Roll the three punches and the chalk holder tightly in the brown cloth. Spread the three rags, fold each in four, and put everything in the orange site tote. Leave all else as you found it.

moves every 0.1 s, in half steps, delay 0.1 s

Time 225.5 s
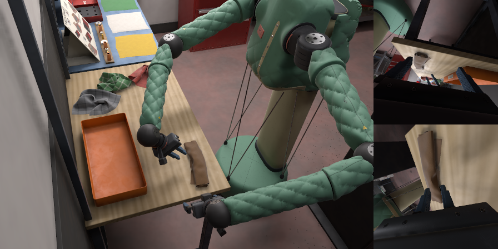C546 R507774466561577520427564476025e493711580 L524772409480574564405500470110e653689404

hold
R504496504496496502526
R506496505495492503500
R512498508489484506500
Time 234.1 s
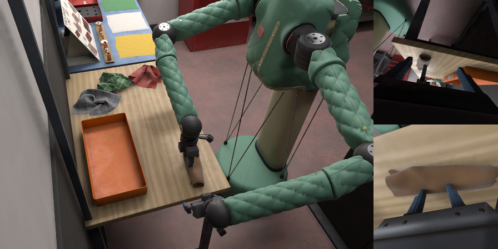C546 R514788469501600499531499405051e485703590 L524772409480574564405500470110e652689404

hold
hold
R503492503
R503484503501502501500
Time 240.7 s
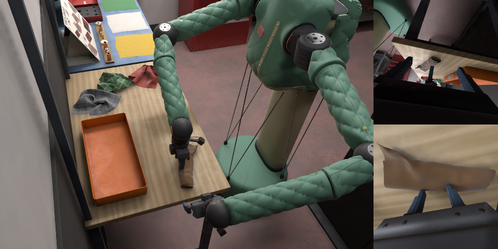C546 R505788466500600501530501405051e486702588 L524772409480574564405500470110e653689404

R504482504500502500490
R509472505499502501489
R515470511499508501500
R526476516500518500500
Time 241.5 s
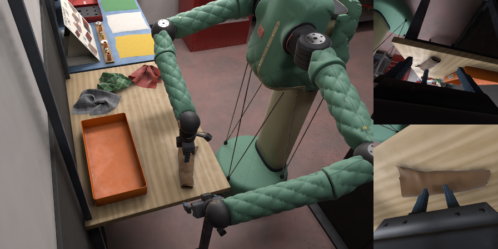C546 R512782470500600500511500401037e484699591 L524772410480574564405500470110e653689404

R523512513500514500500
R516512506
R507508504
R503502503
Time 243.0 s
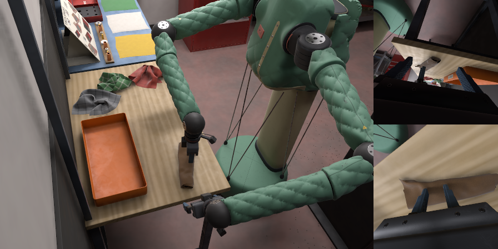C546 R517786472500600500503500400037e484701591 L524772409480574564405500470110e653689404

R499500501
R493500502
R492500500
R490500502
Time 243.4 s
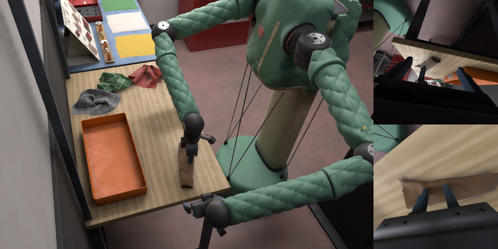C546 R516787472500600500503500400037e484702591 L524772409480574564405500470110e653689404

R493500502
R490500502
R492498500
R492498500
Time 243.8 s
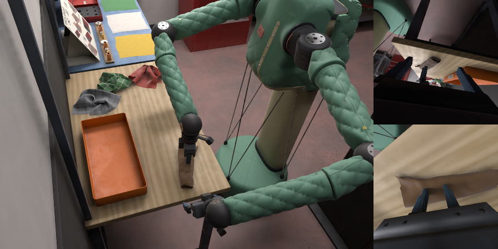C546 R514787472500600500503500400037e484702592 L524772410480574564405500470110e653689404

R492500500
R490500502
R490500502
R492500500
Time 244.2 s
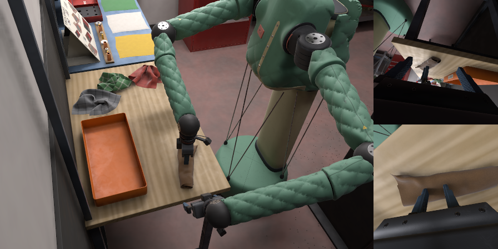C546 R512788471500600500503500400037e484702592 L524772409480574564405500470110e653689404

R492500500
R492500500
R489500501
R489500501
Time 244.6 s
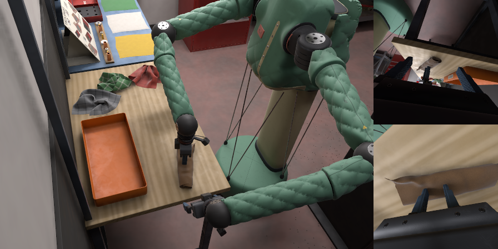C546 R510788471500600500503500400037e484702592 L524772410480574564405500470110e652689404

R489500501
R492498500
R492500500
R492500500
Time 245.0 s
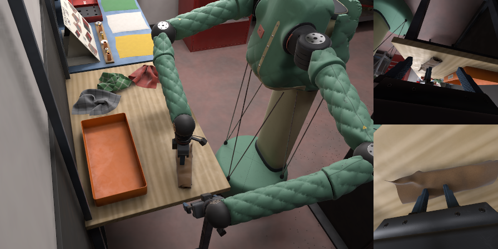C546 R507788470500600500503500400037e484702592 L524772410480574564405500470110e652690404

R492498500
R492498500
R492498500
R492498500
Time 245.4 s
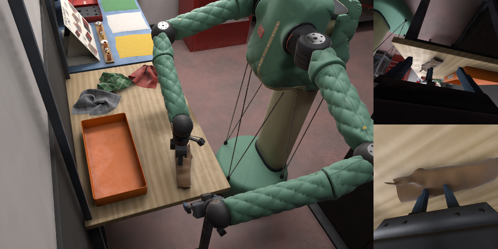C546 R505788470500600500503500400037e484702592 L524772409480574564405500470110e652689404

R490500502
R490498502
R490498502
R492498500
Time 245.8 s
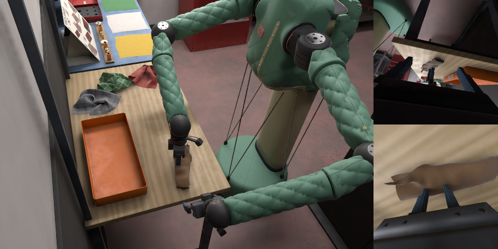C546 R503788470500600500503500400037e484703592 L524772410480574564405500470110e653689404

R492498500
R492498500
R489498501
R489498501
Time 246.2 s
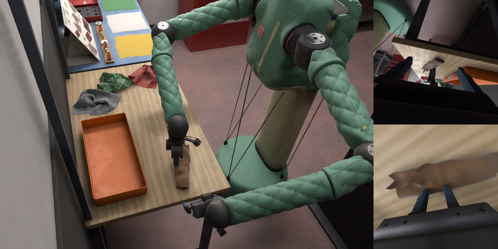C546 R501788469500600500503500400037e484703592 L524772409480574564405500470110e653689404

R492498500
R492498500
R494498500
hold
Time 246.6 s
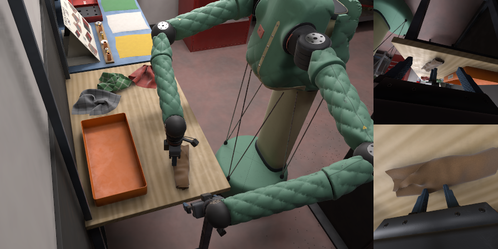C546 R498788469500600500503500400037e484703592 L524772409480574564405500470110e653689404

hold
R500496503
hold
R502492504
R501486501
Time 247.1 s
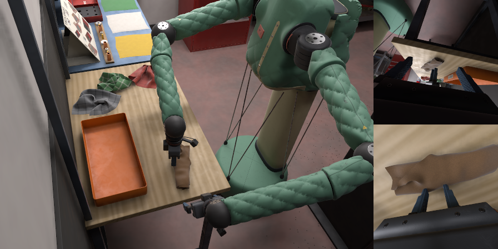C546 R498788469500600500503500400037e484703592 L524772409480574564405500470110e653689404

R499476501
R499462501
R499450501
R500446500
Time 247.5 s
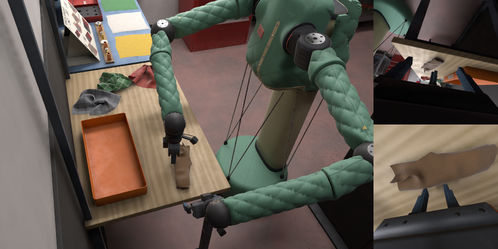C546 R498783469500600500503500400037e483700592 L524772409480574564405500470110e653689404

R500446500
R500448500
R499454501
R499468501
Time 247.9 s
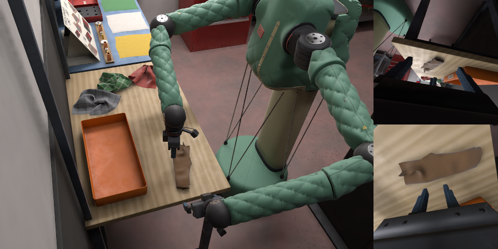C546 R497772468500600500503500400037e482695593 L524772409480574564405500470110e653689404

R500482503
hold
hold
hold
R503498505499506501496
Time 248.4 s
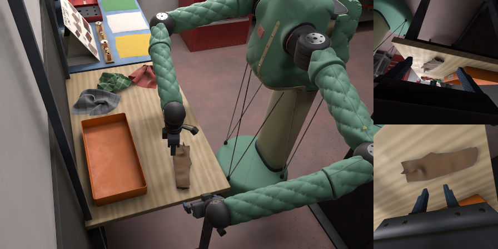C546 R497769468500600500503500400037e482692593 L524772409480574564405500470110e653689404

R505498510499512501500
R508498518500522500500
R510500525500530500500
R511502529500536500500
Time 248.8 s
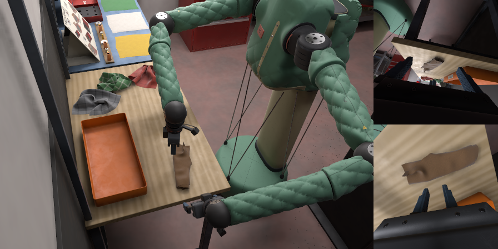C546 R498769470500600500494500400033e481692595 L524772409480574564405500470110e653689404

R514502529500538500500
R514502529500538500500
R514502529500538500500
R513502530500538500500
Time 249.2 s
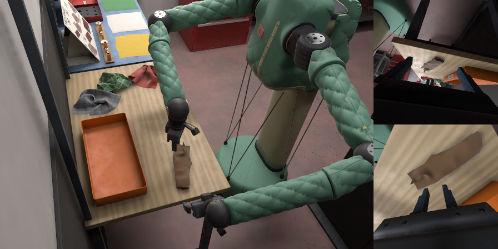C546 R500770475499600500468500405033e479693599 L524772410480574564405500470110e653689404

R514502529500538500500
R513502528500540500500
R513504525499538499500
R513504522499538499500
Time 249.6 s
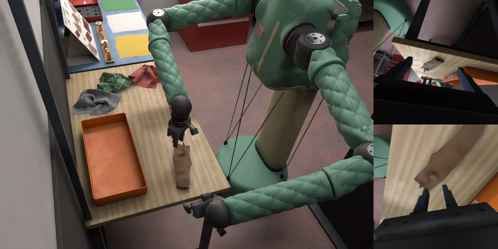C546 R503771481499600500443500418033e477693603 L524772410480574564405500470110e653689404

R512506519500540500500
R511504518500540500500
R511504518500538500500
R511504518500538500500
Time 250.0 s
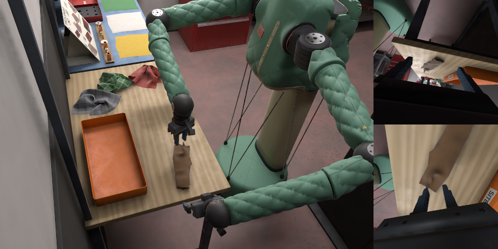C546 R505773484500600500422500437033e476695606 L524772410480574564405500470110e653689404

R512506519500538500500
R511506518500538500500
R511506518500538500500
R512506516500536500500
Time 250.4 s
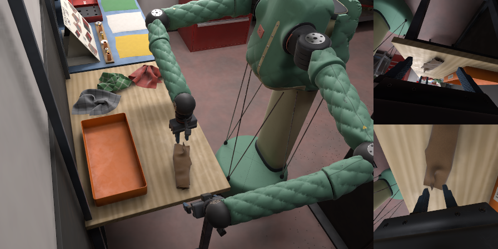C546 R507775488500600500408500461033e476697609 L524772410480574564405500470110e653689404

R511510515500534500500
R508516512500526500500
R505524510500516500500
R503520505
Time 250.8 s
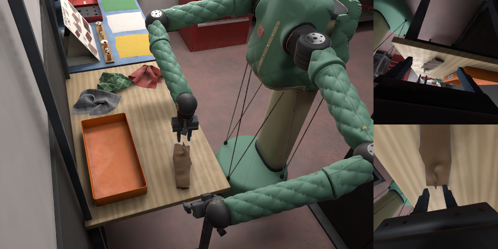C546 R509778490500600500401500484033e475699611 L524772410480574564405500470110e653689404

R502514504500502500500
hold
hold
hold
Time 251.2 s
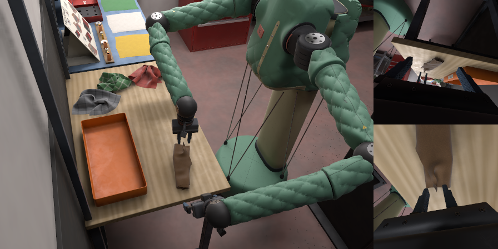C546 R509782491500600500401500487033e476701611 L524772409480574564405500470110e653689404

hold
R501500501500500500492
R501504501
R500510503
R500514503
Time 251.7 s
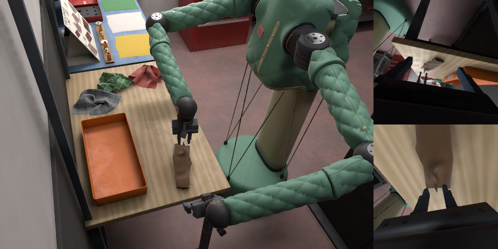C546 R509782491500600500401500487025e476702610 L524772409480574564405500470110e653689404

R502516504
R502514504
R500510503
R500506503
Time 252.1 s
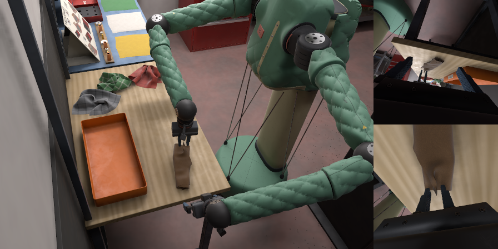C546 R509786491500600500401500487025e476704610 L524772410480574564405500470110e653689404

hold
hold
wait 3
R501498501500498500474
hold
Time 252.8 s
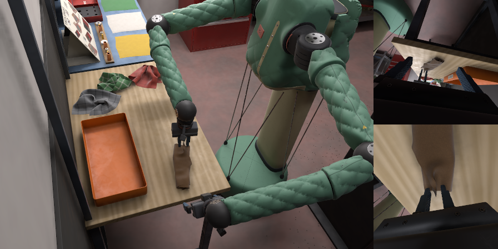C546 R509787491500600500401500487025e476704610 L524772409480574564405500470110e653689404

hold
hold
hold
hold
hold
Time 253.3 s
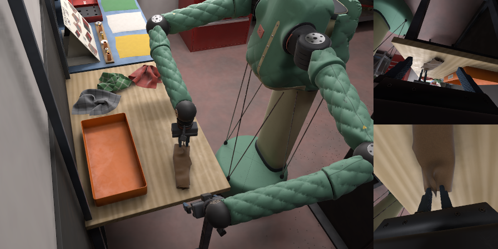C546 R509787491500600501401500486009e476704610 L524772409480574564405500470110e653689404

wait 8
R500494503
R499488504499500499500
R496480504500500497500
R495474503501502496500
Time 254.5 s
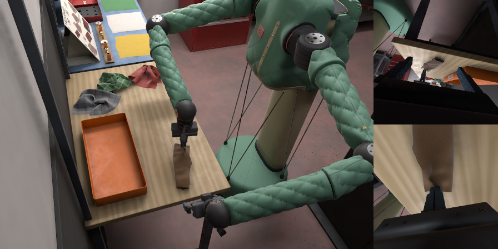C546 R509786491500600500401500486002e476704611 L524772409480574564405500470110e653689404

R493472502501502496500
R492470503500500494500
R489472503500500494500
R485476502501500496500
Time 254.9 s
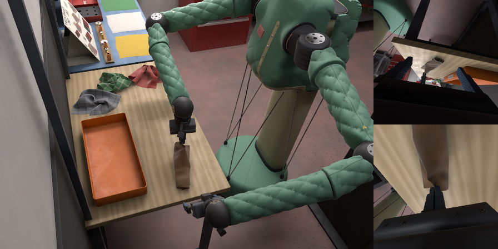C546 R507781491504600501401504487002e475702612 L524772409480574564405500470110e653689404

R482480502503500494500
R479482500502498491500
R477484501502498491500
R477486501501498493500
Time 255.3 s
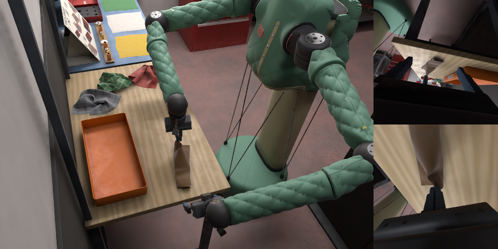C546 R503777491508600502401509486002e475701613 L524772409480574564405500470110e653689404

R477488501501498493500
R476492500503498494500
R476496500503498494500
R476500500501498493500
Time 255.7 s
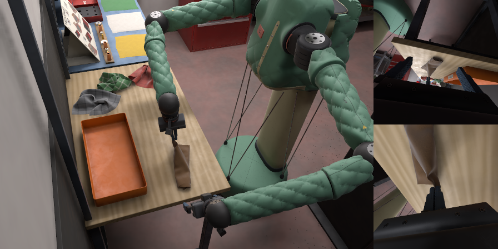C546 R498776491513599504402514485002e475702613 L524772410480574564405500470110e653689404

R474502499501498493500
R473502500501498493500
R474502499501498493500
R476504500503498494500
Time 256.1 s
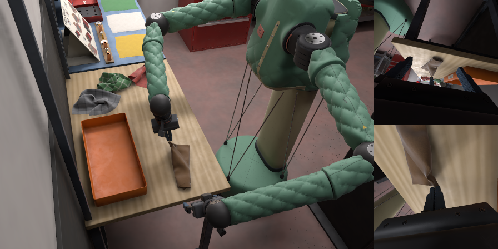C546 R492776490519598505403519484002e475703613 L524772409480574564405500470110e653689404

R477504498501498496500
R476506500500498494500
R474508499500498494500
R477510498501498493500
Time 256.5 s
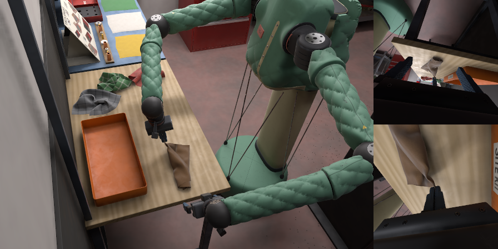C546 R487778489523597506404524482002e476705612 L524772409480574564405500470110e653689404

R479510497501496496500
R477510498501496496500
R477508498501498496500
R480508498501498496500
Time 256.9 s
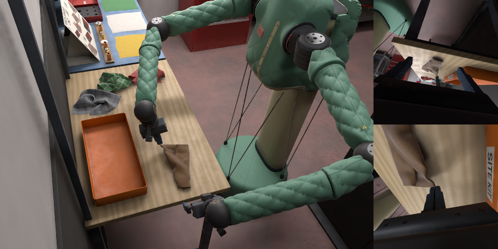C546 R482781488527596508406528480002e477707610 L524772409480574564405500470110e653689404

R486506498500498497500
R492502500
hold
R500498503
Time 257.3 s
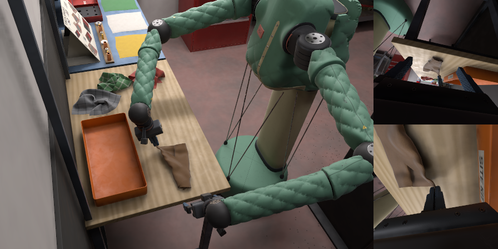C546 R478783487529595509407530480002e478709608 L524772409480574564405500470110e653689404

hold
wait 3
R503494503499500499500 L500496508497500500460
R503492503497500500500 L498496514497500500460
R506488505495502503500 L494496527496502499460
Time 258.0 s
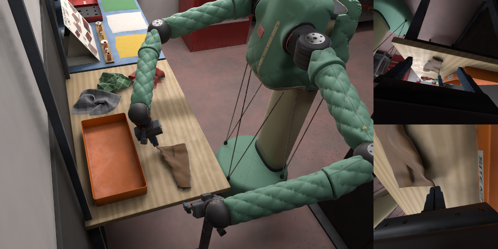C546 R478783487529595508407530479002e478709608 L524772410480574564405500470107e653689404

R509484508492502503500 L492496536493502499460
R510482509488502505500 L490496544490502499468
R513478509486502506500 L490498547490502499500
R516476509485502508500 L488498549490502499500
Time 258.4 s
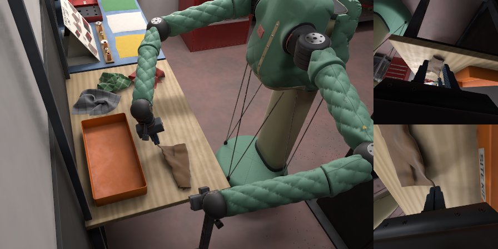C546 R479781488527596503406527479002e476708613 L522772416481577560404499471035e652689404

R516474509485502508500 L488498546490502499500
R516476509485502508500 L488498546490502499500
R518476510483504507500 L488498546490502499500
R520480510483502507500 L488498546490502499500
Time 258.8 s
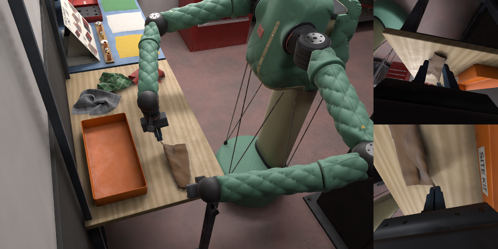C546 R483776490521597492404519478002e474707621 L519772426483582555404498473035e651689403

R523480513483502507500 L488496546489502498500
R523482513485502505500 L491496546490502496500e464498498
R523484513483500507500e496502523 L490496547491502498500e462496498
R525486511485500505500 L488496546490502499500
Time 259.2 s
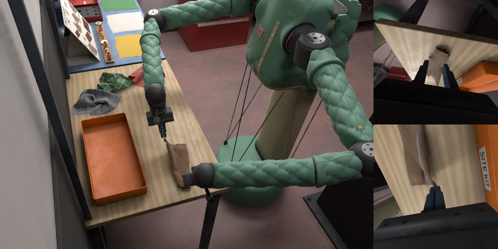C546 R487773492516597480403511478002e472707629 L517773435485586549403498474035e647689403

R522486512485500505500 L488498546490504499500
R519488512488502505500 L490498544490502499500
R516488509490500505500 L489498542490502499500
R513490506493500502500 L493498532
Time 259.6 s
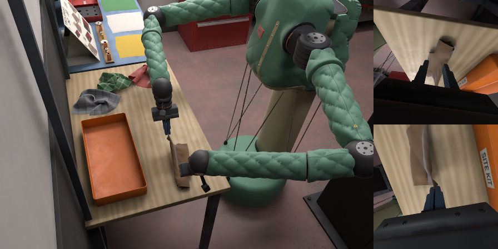C546 R491771494512595470403505477002e471706635 L514773444486589543403497476035e643689403

L498498520497502500500
L500498508
L502496504
hold
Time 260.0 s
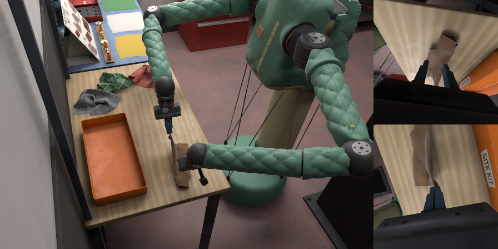C546 R493770494511594468403504477002e470707637 L513773448487591540403496478035e640689403

R502496504499500501500
hold
hold
hold
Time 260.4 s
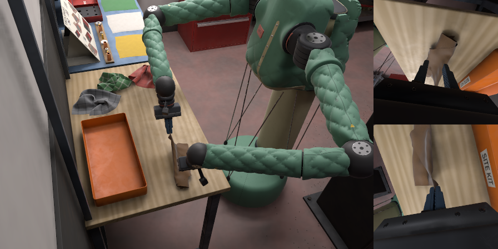C546 R493770494511594467403503477002e470707637 L513773448487590541403496478035e640689403

hold
hold
R501496501
hold
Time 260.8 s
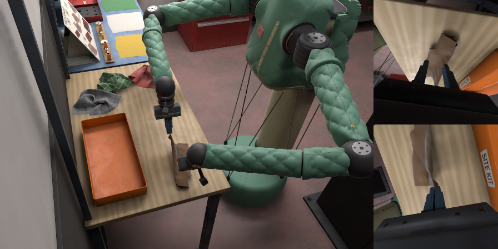C546 R493770494511594467403503477002e470707637 L513773448487590541403496478035e641689403

hold
hold
hold
hold
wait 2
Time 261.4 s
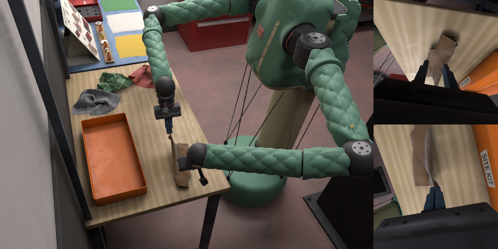C546 R493770494511594467403503477002e470707637 L513773448487590541403496478035e641689403

hold
hold
hold
hold
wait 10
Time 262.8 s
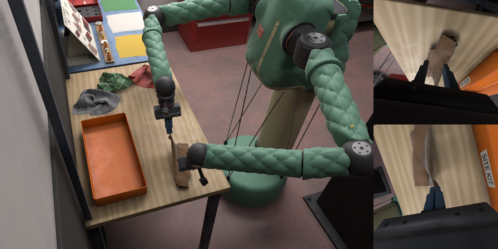C546 R493770494511594467403503477002e470707637 L513773448487590541403496478035e641689403

hold
hold
hold
hold
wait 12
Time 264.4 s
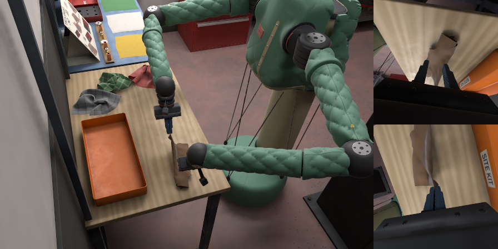C546 R493770494511594467403503477002e470707637 L513773448487590541403496478035e641689403

hold
hold
hold
hold
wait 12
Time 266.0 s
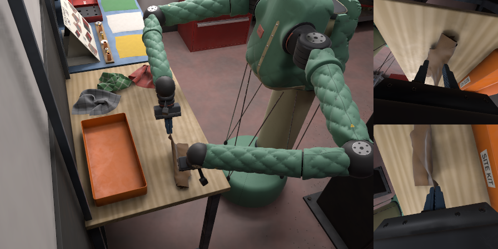C546 R493770494511594467403503477002e470707637 L513773448487590541403496478035e641689403

hold
hold
hold
hold
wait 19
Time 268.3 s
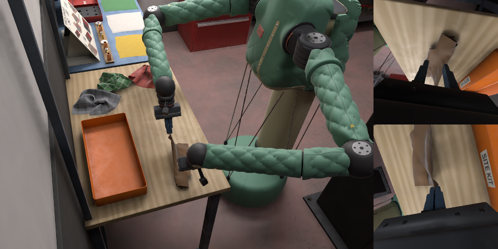C546 R493770494511594467403503477002e470707637 L513773448487590541403496478035e641689403

hold
hold
hold
hold
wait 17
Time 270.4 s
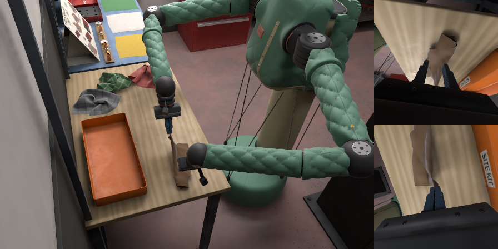C546 R493770494511594467403503477002e470707637 L513773448487590541403496478035e641689403

hold
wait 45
L502498504496500502495
L504502504493500507500
L509506505488500513500
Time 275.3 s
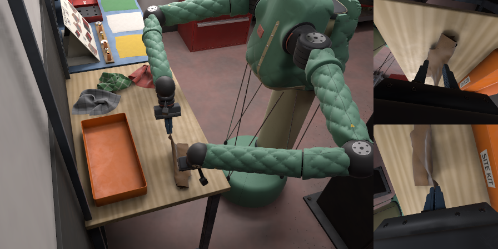C546 R493770494511594467403503477002e470707637 L513773448487591540403495478035e641689403

L512510508483500519500
L513510509480500522500
L513510509480500522500
L512508508481502524500
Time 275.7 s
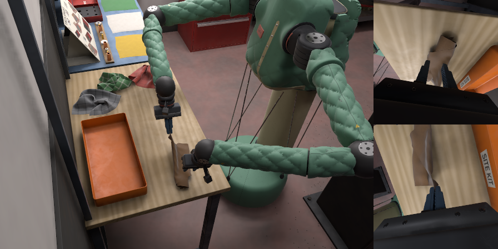C546 R493770494511594467403503477002e470707637 L515776449475592530404481479030e647689403

L510510509481502524500
R501496501 L512510508480500522500
L513510509480500522500
L513508509479502524500
